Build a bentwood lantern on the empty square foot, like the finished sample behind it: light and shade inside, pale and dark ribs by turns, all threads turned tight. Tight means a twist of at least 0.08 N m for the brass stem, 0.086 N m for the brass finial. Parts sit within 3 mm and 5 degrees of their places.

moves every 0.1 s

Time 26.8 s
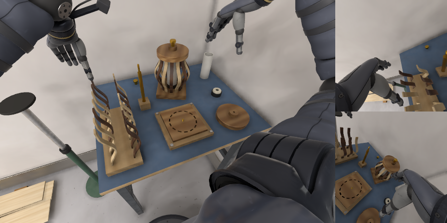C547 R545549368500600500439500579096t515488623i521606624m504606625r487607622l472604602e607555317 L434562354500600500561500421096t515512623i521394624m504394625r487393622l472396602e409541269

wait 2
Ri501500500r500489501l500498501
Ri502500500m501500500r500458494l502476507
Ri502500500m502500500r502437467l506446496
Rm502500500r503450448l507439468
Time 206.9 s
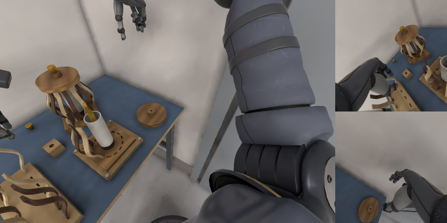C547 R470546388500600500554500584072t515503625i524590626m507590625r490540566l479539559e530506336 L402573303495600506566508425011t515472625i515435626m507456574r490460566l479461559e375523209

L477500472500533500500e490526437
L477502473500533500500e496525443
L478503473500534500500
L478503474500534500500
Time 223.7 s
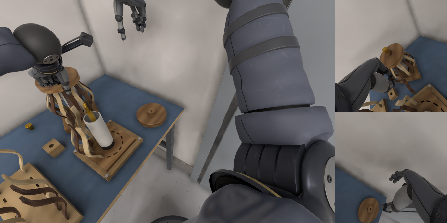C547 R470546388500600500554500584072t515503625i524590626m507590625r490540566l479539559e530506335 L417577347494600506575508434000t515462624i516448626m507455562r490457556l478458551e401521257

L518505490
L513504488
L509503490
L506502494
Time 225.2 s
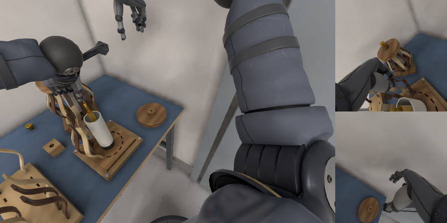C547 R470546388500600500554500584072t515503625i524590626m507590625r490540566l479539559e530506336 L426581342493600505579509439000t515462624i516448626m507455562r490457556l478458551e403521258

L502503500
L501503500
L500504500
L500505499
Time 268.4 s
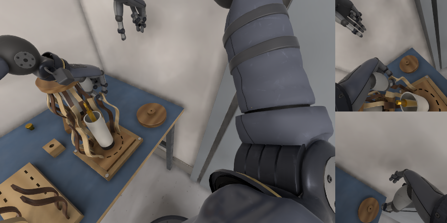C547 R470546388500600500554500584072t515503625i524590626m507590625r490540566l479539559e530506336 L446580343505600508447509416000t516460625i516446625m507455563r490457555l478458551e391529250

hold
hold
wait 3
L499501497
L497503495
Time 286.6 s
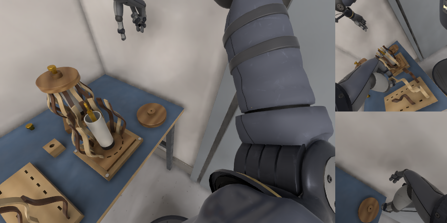C547 R470546388500600500554500584072t515503625i524590626m507590625r490540566l479539559e531506336 L413572267505600507444508417000t514462624i517448626m506456564r491459557l479459552e375542171

L530497541500508500500t503482493m500499499
L530497540501509500500
L530498539501510500500i503518492r500498499
L531499538501510500500e500487555
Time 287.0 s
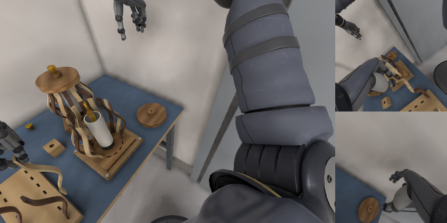C547 R470546388500600500554500584072t515503625i524590626m507590625r490540566l479539559e530506336 L424571282505600506435508424000t514462624i516448625m506455563r490458556l478458551e372534194

L533499538501511499500i503518492e504487554
L534500537500512499500e507491554
L534502536500512500500e510496554
L534503536501512500500e514500554
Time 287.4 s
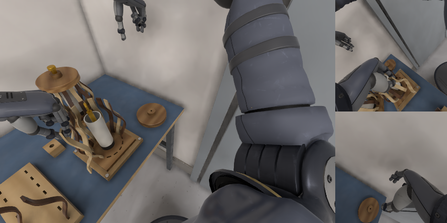C547 R470546388500600500554500584072t515503625i524590626m507590625r490540566l479539559e530506336 L441571301507600504422508439000t513461624i518448626m506455563r490457556l478458551e375530219

L534504536501513500500t505483493e517502552
L533505535501513500500e520506551
L532506535501513500500e523509549
L530507535501513500500e526511547
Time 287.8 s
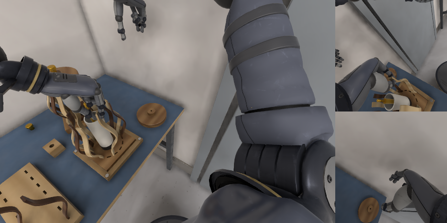C547 R470546388500600500554500584072t515503625i524590626m507590625r490540566l479539559e530506336 L456573316508600503411508455000t514462624i518448625m506455563r490457556l478458551e384532242

L526507534500513500500e528513543
L521507531500512499500e528513538
L509509524501510499500t506482493
L497508516501507500500
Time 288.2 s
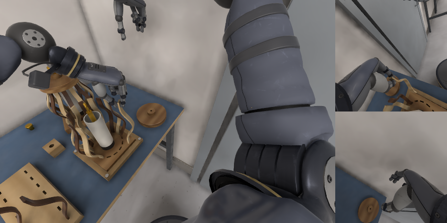C547 R470546388500600500554500584072t515503625i524590626m507590625r490540566l479539559e530506335 L464577330509600502404509472000t514462624i518448625m506455563r490457556l478458551e395537258

L487507507
L483506501501501500500
L484504498
L488502498
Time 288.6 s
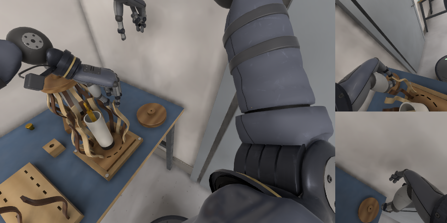C547 R470546388500600500554500584072t515503625i524590626m507590625r490540566l479539559e531506336 L459579331509600502403509476000t515462624i518448625m506455563r490457556l478458551e395541258

L494501499
hold
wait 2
L500500500
hold
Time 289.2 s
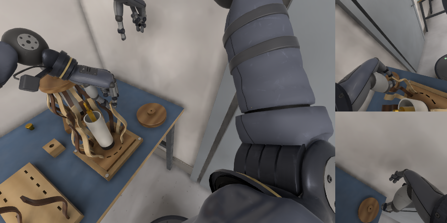C547 R470546388500600500554500584072t515503625i524590626m507590625r490540566l479539559e530506336 L457580331509600502403509476000t515462624i518448625m506455563r490457556l478458551e394541257

hold
hold
L499502500500496500500
L498503501500492500500t506482493i502517492
L498503501500491500500
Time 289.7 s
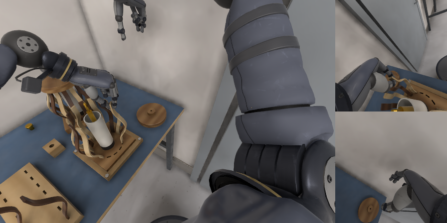C547 R470546388500600500554500584072t515503625i524590626m507590625r490540566l479539559e530506336 L456581332508600503405509470000t515462624i518448626m506455563r490457556l478458551e393541256

L498503500500493500500e496493494
L499503500500496500500
L500503500
L500505500
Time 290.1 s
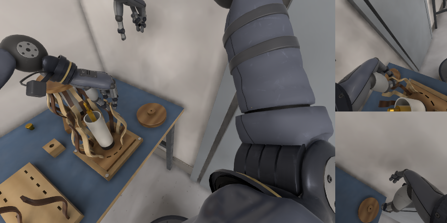C547 R470546388500600500554500584072t515503625i524590626m507590625r490540566l479539559e530506336 L456582332508600503407509463000t516462624i519448625m506455563r490457556l478458551e392539255

L500506500
hold
hold
Lt506483494i501518492
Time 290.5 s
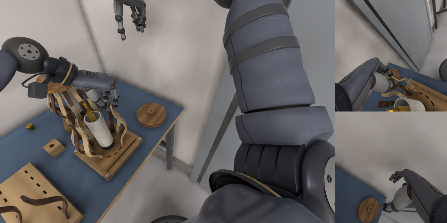C547 R470546388500600500554500584072t515503625i524590626m507590625r490540566l479539559e530506336 L456583332508600504407509463000t516461624i519448625m506455563r490457556l478458551e392540255

hold
hold
L500499500
L501495500
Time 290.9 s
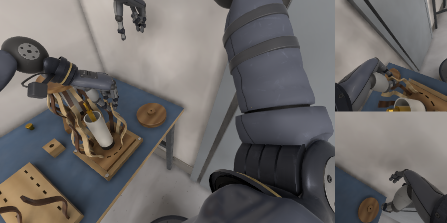C547 R470546388500600500554500584072t515503625i524590626m507590625r490540566l479539559e530506336 L456582332508600503407509463000t516462624i516447625m506455563r490457556l478458551e392540255

L505493501
L507493501
L506496500
hold
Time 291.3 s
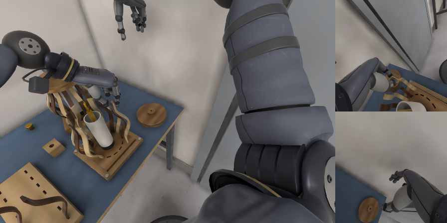C547 R470546388500600500554500584072t515503625i524590626m507590625r490540566l479539559e530506336 L458580332508600503407509463000t519462624i516448625m506455563r490457556l478458551e393539256

Lt501482493i503517493
hold
hold
Li501519491
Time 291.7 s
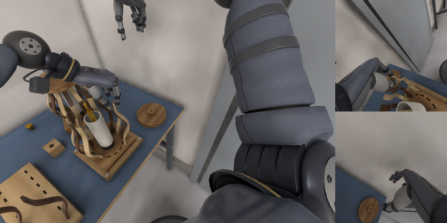C547 R470546388500600500554500584072t515503625i524590626m507590625r490540566l479539559e531506336 L458580332508600503407509463000t519462624i520447626m506455563r490457556l478458551e393539256

hold
hold
L499500501500506500500i504517492
L498500503500512500500
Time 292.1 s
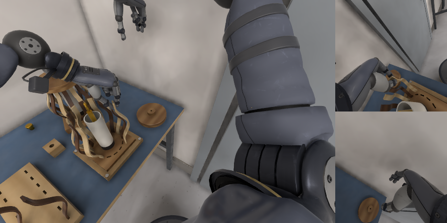C547 R470546388500600500554500584072t515503625i524590626m507590625r490540566l479539559e530506336 L458580332508600503406509467000t518462624i516448625m506455563r490457556l478458551e393539257

L498500504500515500500
L498500504500515500500
L498500503500513500500t501483493
L498499502500511500500
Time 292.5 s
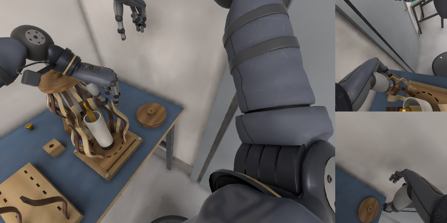C547 R470546388500600500554500584072t515503625i524590626m507590625r490540566l479539559e530506336 L457580334509600501401509487000t518462624i516447625m506455563r490457556l478458551e398543262

L499500501500508500500
L500500501500506500500
hold
hold
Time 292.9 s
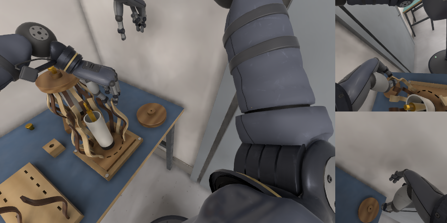C547 R470546388500600500554500584072t515503625i524590626m507590625r490540566l479539559e530506336 L457580334509600501400509497000t518462624i516447625m506455563r490457556l478458551e401544264

Lt500483493i503518492
hold
hold
hold
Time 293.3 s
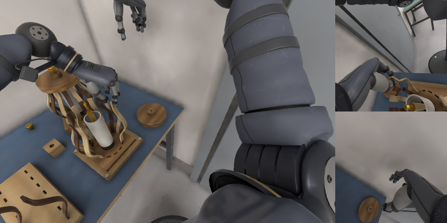C547 R470546388500600500554500584072t515503625i524590626m507590625r490540566l479539559e530506336 L457580334509600500400509497000t516461624i521447626m506455563r490457556l478458551e401544264

hold
L497501497500501500500t503484494i499519491
L494503495500503500500e497499498
L494503494
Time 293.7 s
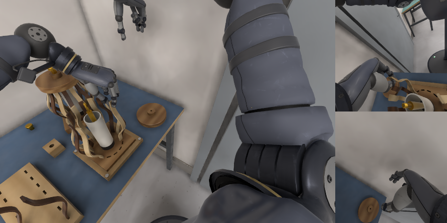C547 R470546388500600500554500584072t515503625i524590626m507590625r490540566l479539559e530506336 L456580334509600500400509498000t514460623i519448625m506455563r490457556l478458551e400544264

L495502495500502500500t506484494i501519492
L497503497
L499504499
L500505500
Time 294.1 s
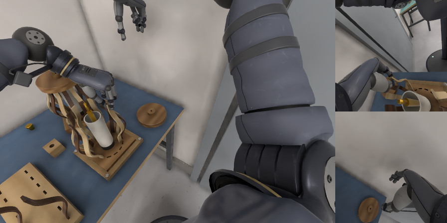C547 R470547388500600500554500584072t515503625i524590626m507590625r490540566l479539559e530506336 L454582332509600500400509500000t514461624i518448626m506455563r490457556l478458551e399545263

L501505500
L500505500t507483494i502518492
L500504500
hold
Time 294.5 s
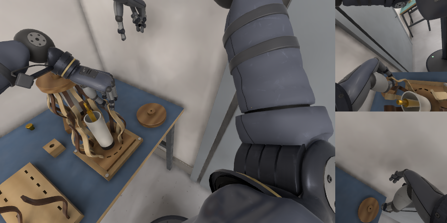C547 R470546388500600500554500584072t515503625i524590626m507590625r490540566l479539559e530506336 L454583332509600500400509501000t513461624i516448626m506455563r490457556l478458551e399545263

hold
L500499500
L501495500
L505493500
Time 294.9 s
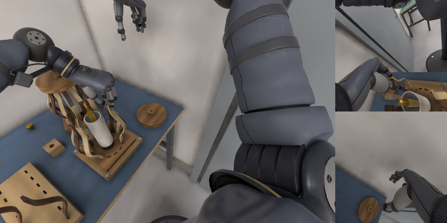C547 R470547388500600500554500584072t515503625i524590626m507590625r490540566l479539559e531506336 L455582332509600500400509501000t515462624i516448626m506455563r490457556l478458551e399545263

L508493500
L506496500
hold
hold
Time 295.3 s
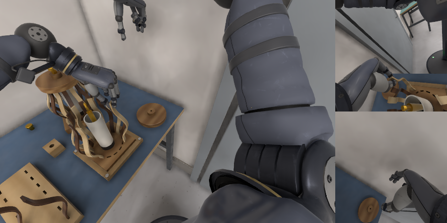C547 R470546388500600500554500584072t515503625i524590626m507590625r490540566l479539559e530506336 L457580332509600500400509501000t516462624i516448626m506455563r490457556l478458551e400544264

hold
hold
hold
hold
L497501499500495500500
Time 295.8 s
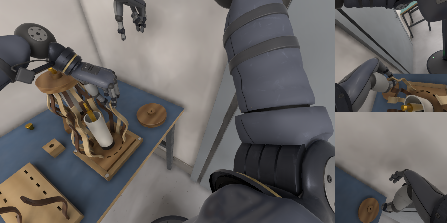C547 R470546388500600500554500584072t515503625i524590626m507590625r490540566l479539559e530506336 L457580332509600500400509501000t516462624i516448626m506455563r490457556l478458551e400544263

L493503498500490500500
L492503497500489500500e487496488
L494502497500491500500
L497502499500495500500
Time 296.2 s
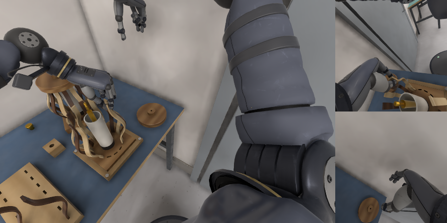C547 R470546388500600500554500584072t515503625i524590626m507590625r490540566l479539559e531506336 L454581331509600501401509486000t516462624i516448626m506455563r490457556l478458551e395543259

L499503500
L500505500
L500506500
hold
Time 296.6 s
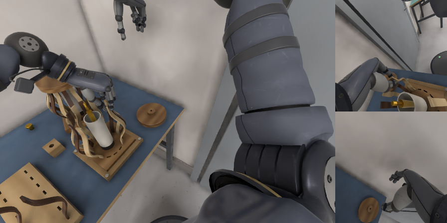C547 R470546388500600500554500584072t515503625i524590626m507590625r490540566l479539559e530506336 L454583331509600501402509485000t516462624i516448626m506455563r490457556l478458551e395544258

hold
hold
L501504499
L502508498
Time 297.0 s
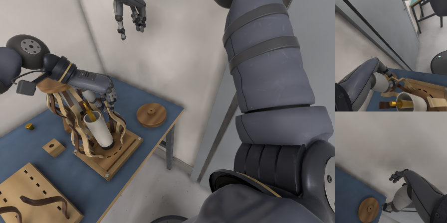C547 R470546388500600500554500584072t515503625i524590626m507590625r490540566l479539559e530506336 L454585331509600501402509485000t516462624i516448626m506455563r490457556l478458551e394544258

L501511498
L500510499
L500506499
hold
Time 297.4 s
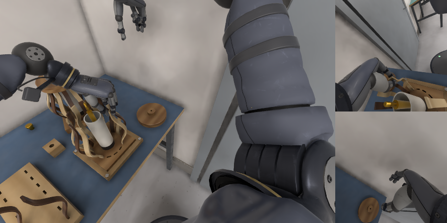C547 R470546388500600500554500584072t515503625i524590626m507590625r490540566l479539559e530506336 L454588331509600501402509485000t516462624i516448626m506455563r490457556l478458551e394546258

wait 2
Lt503486495i502513495
L500501500500499500500t501495499i501505499
Lt500501500i500499500
L500501500500500500500t501502500i500498500
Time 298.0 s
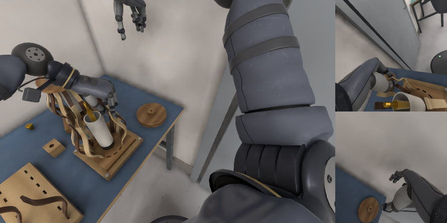C547 R470546388500600500554500584072t515503625i524590626m507590625r490540566l479539559e530506336 L454588331509600501402509484000t515464625i516447626m506455563r490457556l478458551e394546258

Lt500503500i499497500
L501498500t501503500i499492501
L500487500t500509499i498481500m500501505r500502504l501502502
L500476499i498481500m500502507l500501503e502486501
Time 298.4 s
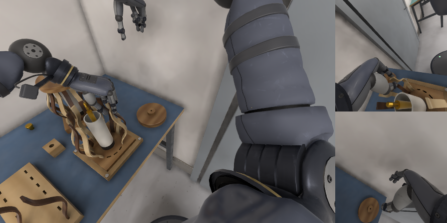C547 R470546388500600500554500584072t515503625i524590626m507590625r490540566l479539559e530506336 L454584331509600501402509484009t516471624i515437627m506456566r490458558l479459552e394546258

L499471496500499500500t500504500i499490499m500501508r500502507l500502506e499482496
L496472490500496500500i500501499r500500504e493483490
L489480478500491500500t500498500m500499503r500500502l500500503e480485474
L483489465500486500500m500500502r500500502l501500502
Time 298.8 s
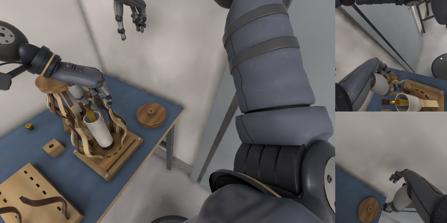C547 R470547388500600500554500584072t515503625i524590626m507590625r490540566l479539559e530506335 L451575324508600502404509475012t516472624i515434626m506456572r490459563l478460557e390538252

L479494456499483500500m500500502
L478495452499482500500m500500502r500500502
L478496451500481500500r500500502l500500501e474490438
L478497452500480500500e480489435
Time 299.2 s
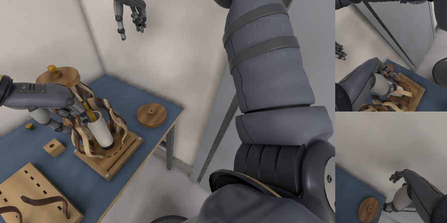C547 R470547388500600500554500584072t515503625i524590626m507590625r490540566l479539559e531506336 L441573303507600504415508449011t515472624i515434626m506457574r490459565l479461559e376534227

L479500452499480500500e485494434
L479502451499481500500e490499434
L479503452500481500500e496503435
L479504454500482500500e500508434
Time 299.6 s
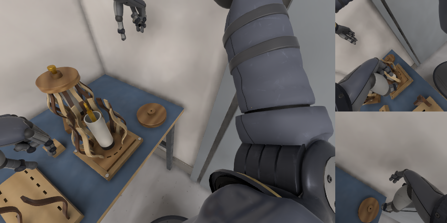C547 R470546388500600500554500584072t515503625i524590626m507590625r490540566l479539559e531506336 L432574282506600507434509426011t515472624i515434626m506457574r490459566l479461559e372533198

L482505458500483500500
L485506464499486500500
L490514476499491500500
L495522487499495500500
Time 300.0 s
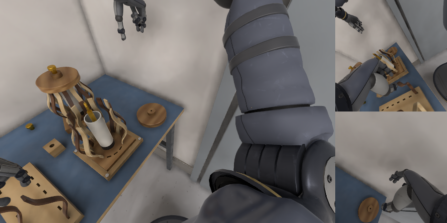C547 R470546388500600500554500584072t515503625i524590626m507590625r490540566l479539559e530506336 L426578269505600508448509415011t515472624i515434626m506457574r490459566l479461559e374540176

L498524496
L499522500
L500517500
L501511499
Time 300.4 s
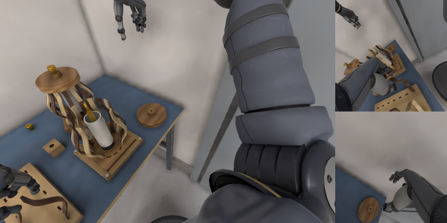C547 R470546388500600500554500584072t515503625i524590626m507590625r490540566l479539559e531506336 L425587268505600507449509414011t515472624i515434626m506457574r490459566l479461559e374543174

L500505499
L500502500
hold
hold
hold
